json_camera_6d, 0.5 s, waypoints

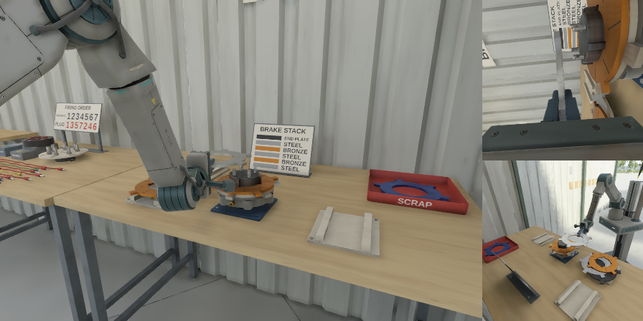R -86 10 779, 18 -26 95, 1 97 26, 8. Base. Camera 370, -2 -96 -27
{"arm": {"position": [-0.086, 0.010, 0.779], "rotation": [0.983, 0.041, -0.179, 0.007, 0.966, 0.259], "gripper": 0.008}, "base": [0.000, 0.000, 0.000]}

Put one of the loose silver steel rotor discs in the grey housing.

{"arm": {"position": [-0.021, 0.023, 0.770], "rotation": [0.913, 0.108, -0.393, 0.012, 0.956, 0.292], "gripper": 0.000}, "base": [0.000, 0.000, 0.000]}
